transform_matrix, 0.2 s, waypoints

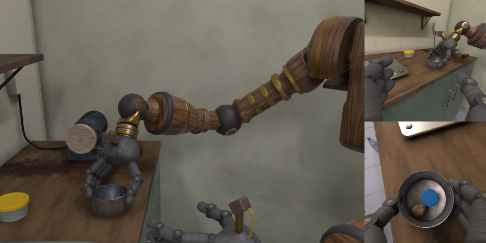R 656 -470 814, 55 32 -77, 50 -87 -1, 77, tips 0 -47 145, 23 44 147, 0 48 147, -23 44 147. L 699 -182 888, 7 -100 3, -100 -7 0, 108, tips 0 64 145, 23 -61 147, 0 -62 147, -23 -61 147. Camera 1080 216 1228, -67 -69 -28, -72 69 -1
right matrix: 0.667 0.501 0.552 0.656 0.382 -0.865 0.324 -0.470 0.640 -0.005 -0.769 0.814; gripper: 0.077; thumb: 0.000 -0.047 0.145; index: 0.023 0.044 0.147; middle: 0.000 0.048 0.147; ring: -0.023 0.044 0.147
left matrix: -0.004 -0.998 0.068 0.699 0.033 -0.068 -0.997 -0.182 0.999 -0.002 0.034 0.888; gripper: 0.108; thumb: 0.000 0.064 0.145; index: 0.023 -0.061 0.147; middle: 0.000 -0.062 0.147; ring: -0.023 -0.061 0.147

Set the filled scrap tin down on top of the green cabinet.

right matrix: 0.666 0.501 0.552 0.656 0.382 -0.865 0.325 -0.470 0.641 -0.006 -0.768 0.813; gripper: 0.063; thumb: 0.000 -0.046 0.145; index: 0.023 0.043 0.147; middle: 0.000 0.047 0.147
left matrix: -0.004 -0.998 0.068 0.699 0.033 -0.068 -0.997 -0.182 0.999 -0.002 0.033 0.888; index: 0.023 -0.062 0.147; ring: -0.023 -0.062 0.147
